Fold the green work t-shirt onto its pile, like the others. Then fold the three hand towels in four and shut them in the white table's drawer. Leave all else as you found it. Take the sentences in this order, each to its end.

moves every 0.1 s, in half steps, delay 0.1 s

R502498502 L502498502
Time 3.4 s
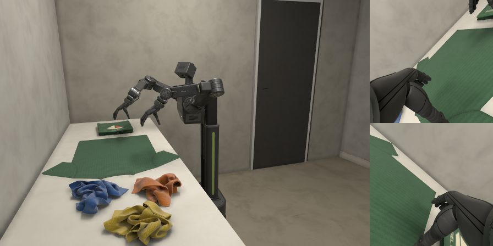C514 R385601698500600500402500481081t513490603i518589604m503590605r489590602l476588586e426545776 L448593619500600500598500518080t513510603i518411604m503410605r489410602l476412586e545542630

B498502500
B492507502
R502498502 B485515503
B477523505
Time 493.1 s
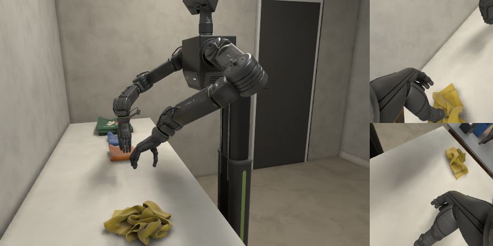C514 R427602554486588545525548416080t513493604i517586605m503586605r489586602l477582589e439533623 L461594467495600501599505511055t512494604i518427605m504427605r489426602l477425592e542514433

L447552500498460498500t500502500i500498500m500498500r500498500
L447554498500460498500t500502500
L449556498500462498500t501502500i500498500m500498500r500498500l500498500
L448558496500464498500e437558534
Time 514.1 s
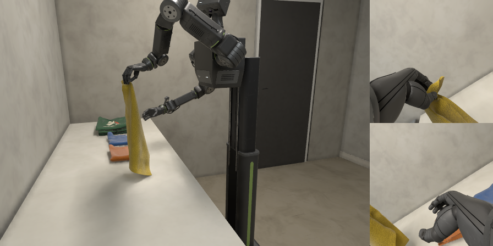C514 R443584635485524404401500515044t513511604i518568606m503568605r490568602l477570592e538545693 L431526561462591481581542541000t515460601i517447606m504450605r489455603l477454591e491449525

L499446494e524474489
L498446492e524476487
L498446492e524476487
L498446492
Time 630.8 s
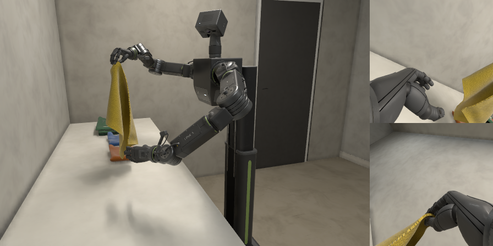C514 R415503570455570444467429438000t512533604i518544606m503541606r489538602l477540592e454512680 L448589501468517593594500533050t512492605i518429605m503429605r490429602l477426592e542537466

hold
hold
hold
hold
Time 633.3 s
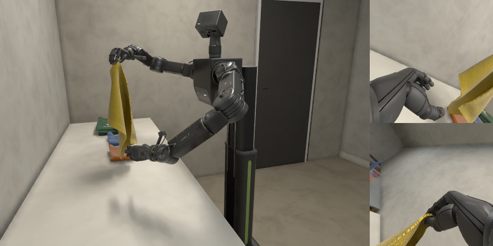C514 R415503570466570437480429432000t512533604i518544606m503541606r489538602l477540592e456509683 L447591511472516595596500528048t513491605i518431605m503430605r490430602l477429592e539540467

R503498504500488500500 L499504525t500495500i500503500m500501500
R502498502500488500500 L499504525500504500500t499500500i500501500l500501500
R502500502500488500500 L497504525t500495500i500503500m500502500
R502500502500488500500e495512495 L497502525500504502500t500501500i500499500m500501500
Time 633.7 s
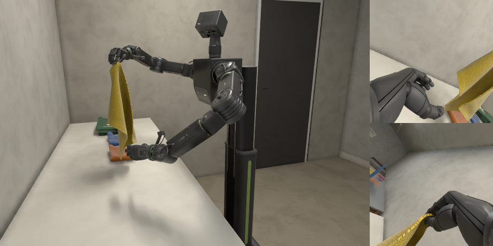C514 R415503571471570435484430431000t512533604i518544606m503541606r489538602l477540592e456509682 L446592515474516595597499526045t513489605i518432605m503431605r490431602l477429592e537541468

R502498502500486500500 L497502525500504502500
R502498502500486500500 L497502525i500499500r500501500
R500498502500486500500 L497502525502504500500
R500498502498488500500 L497502527
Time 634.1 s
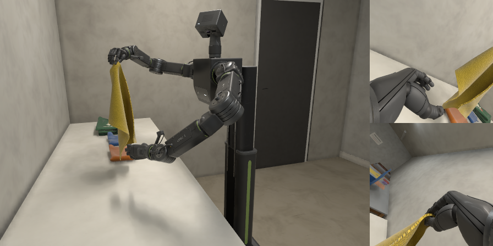C514 R415503570476570433489430430000t512533604i518544606m503541606r489538602l477540592e455512681 L446593519476516596597500524045t513489605i518432605m503432605r490431602l477430592e536543469

R500498502498488500500 L497502527500504500500
R502498502498488500500 L495504527500504500500
R502498502500486500500 L495504527500504500500
R503498504500486500500 L495504527500504500500
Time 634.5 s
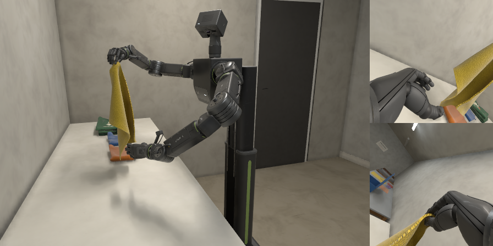C514 R415503570481570431494429430000t512533604i518544606m503541606r489538602l477540592e453515680 L445593523479515596598500522045t513490605i518432605m503432605r490431602l477430592e534544470

R502500502500486500500 L497502527500504500500
R502498502500488500500 L497502527t500499500l500501500
R502498502500488500500 L495502527500504500500i500501500m500501500
R502498502500488500500 L495502527500504500500r500501500
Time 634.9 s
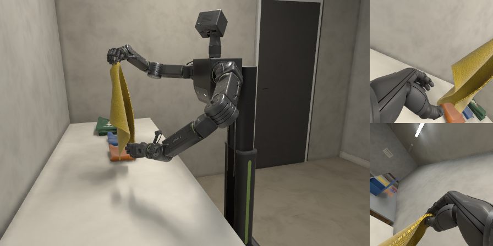C514 R415503570486570430500429429000t512533604i518544606m503541606r489538602l477540592e452518677 L444594527481515597598500520045t513490605i518432605m503432605r490431602l477430592e532545471

R502498502500488500500 L495502529500504500500
R502500502500488500500 L495502529500504502500
R500498502500488500500 L495502529502504502500
R500498502500486500500 L495502529
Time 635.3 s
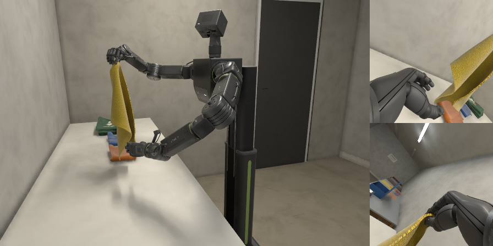C514 R415503570491570429505429429000t512533604i518544606m503541606r489538602l477540592e451520675 L443595532483515597598500517044t513489605i518433605m503432605r490432602l477431592e530547472

R502498502500486500500 L494502530500504500500
R502498502500488502500 L493502528500504500500
R502500502500490502500 L495502525
R502498502500490500500 L496502523500502500500
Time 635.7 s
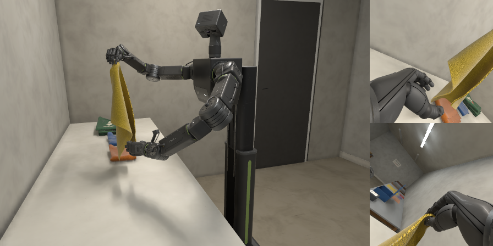C514 R415503571496570429510429430000t512533604i518544606m503541606r489538602l477540592e450521673 L442595536485514598599500515044t513489605i518433605m503432605r490432602l477431592e527549473

L498500519500502500500
R502498502500494500500e496500491 L498500513
Re500496498
hold
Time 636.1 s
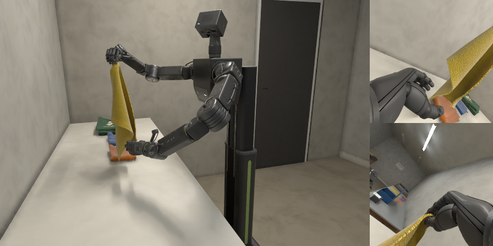C514 R415503571499570429514430430000t512533604i518544606m503541606r489538602l477540592e449522671 L441596540486514598599500514044t513489605i518433605m503432605r490432602l477431592e525550474

hold
R502498502 L502498502
hold
hold
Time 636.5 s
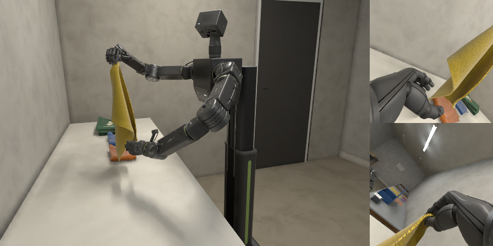C514 R415503571500570429514430430000t512533604i518544606m503541606r489538602l477540592e449521671 L441596540486514598599500514044t513489605i518433605m503432605r490432602l477431592e525550475

hold
hold
hold
hold
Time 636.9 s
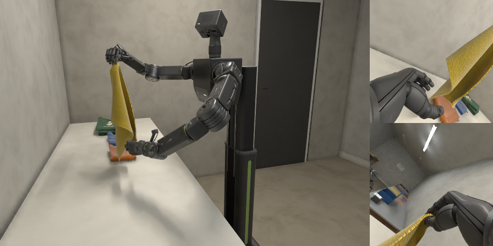C514 R415503571500570429514430430000t512533604i518544606m503541606r489538602l477540592e449521671 L441596540486514598599500514044t513489605i518433605m503432605r490432602l477431592e525550475

hold
hold
hold
hold
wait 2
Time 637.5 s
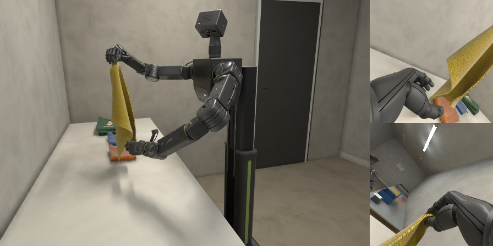C514 R415503571500570429514430430000t512533604i518544606m503541606r489538602l477540592e449521671 L441596540486514598599500514044t513489605i518433605m503432605r490432602l477431592e525550475

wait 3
Ll500499500
L503500506500498500500t500497500i500502500m500501500l500501500
L503500507500496500500t500491499i500504500m500502500
L505500513500494500500t500499500i500501500m500501500
L505502517500492500500r500501500
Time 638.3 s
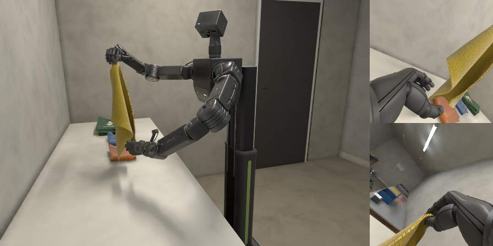C514 R415503571500570429514430430000t512533604i518544606m503541606r489538602l477540592e449521671 L441596541486514598599500515040t513486605i518434605m503433605r490432602l477431592e526550475

L507502523500488502500
L507504527500486502500
L508504529500484500500
L508504529500484500500
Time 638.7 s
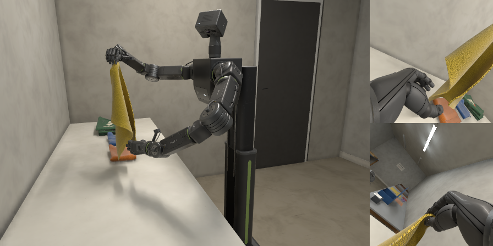C514 R415503571500570429514430430000t512533604i518544606m503541606r489538602l477540592e449521671 L441596544480514597598500520040t513487605i518434605m503434605r490433602l477432592e529555476

L506504531500482500500
L506504531500482500500m500501500r500501500l499501500
L504506532500482500500
L504504530500484502500
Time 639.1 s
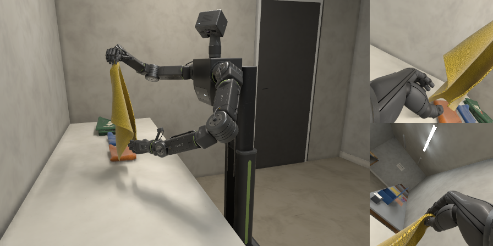C514 R415503571500570429514430430000t512533604i518544606m503541606r489538602l477540592e449521671 L441597549471514595595500530040t513487605i518434605m503434605r490433602l477432592e535563480

L504504530500486502500
L501504528500486500500
L501506526
L499506527
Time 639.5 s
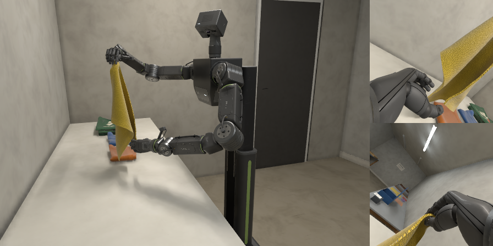C514 R415503571500570429514430430000t512533604i518544606m503541606r489538602l477540592e449521671 L441598554463514592593500538040t513487605i518434605m503435605r490434603l477433592e543575489

L497506527
L497506529
L497504529
L497504529
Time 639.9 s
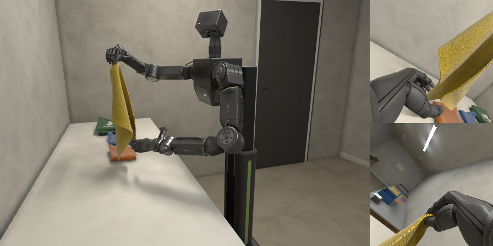C514 R415503571500570429514430430000t512533604i518544606m503541606r489538602l477540592e449521671 L441599558461514591592500540040t513487605i518434605m503435605r490434603l477433592e545581496

L497502529
L497502529
L495502529
L495500529
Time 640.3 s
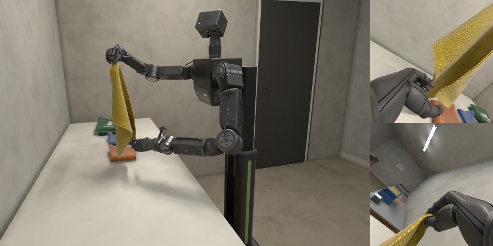C514 R415503571500570429514430430000t512533604i518544606m503541606r489538602l477540592e449521671 L440600563461514591592500540040t513487605i518434605m503435605r490434603l477433592e545584501

L495498529
L497498527
L497498525
L498498521
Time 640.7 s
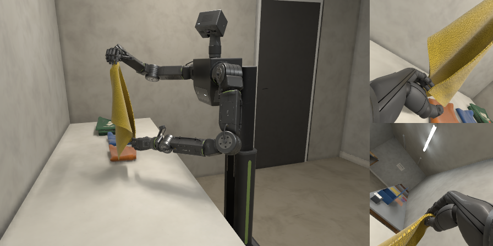C514 R415503571500570429514430430000t512533604i518544606m503541606r489538602l477540592e449521671 L439600568461514591592500540040t513487605i518434605m503435605r490434603l477433592e545587506

L497496517
L498496513
hold
hold
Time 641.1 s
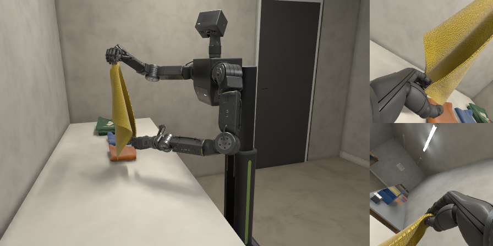C514 R415503571500570429514430430000t512533604i518544606m503541606r489538602l477540592e449521671 L438600571461514591592500540040t513487605i518434605m503435605r490434603l477433592e545589510

hold
hold
hold
hold
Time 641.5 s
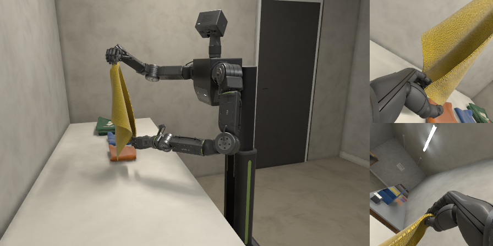C514 R415503571500570429514430430000t512533604i518544606m503541606r489538602l477540592e449521671 L438600571461514591592500540040t513487605i518434605m503435605r490434603l477433592e545589511

hold
hold
hold
hold
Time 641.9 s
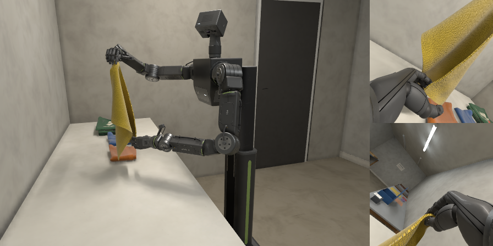C514 R415503571500570429514430430000t512533604i518544606m503541606r489538602l477540592e449521671 L438600571461514591592500540040t513487605i518434605m503435605r490434603l477433592e545589511

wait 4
Lt500499500i500501500r500504500l500504500
L500498500t501490499i500505500m500503500r500505500l500505500
L500498498t500498500i500502500m500502500r500502500l500500499
L498498498t500495500i500505500m500505500r500505500l500503500
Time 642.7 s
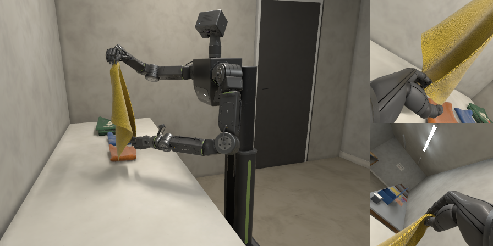C514 R415503571500570429514430430000t512533604i518544606m503541606r489538602l477540592e449521671 L438600571461514591592500540037t513485605i518435605m504435605r490437603l477436592e545589511

Lt499498500i500504500m500505500l500504500
L498498498t500496500i500505500m500505500r500506500
Lt500496500i500504500m500505500l500505500
L500498498t500496499i500502500m500501500r500504500l500505500
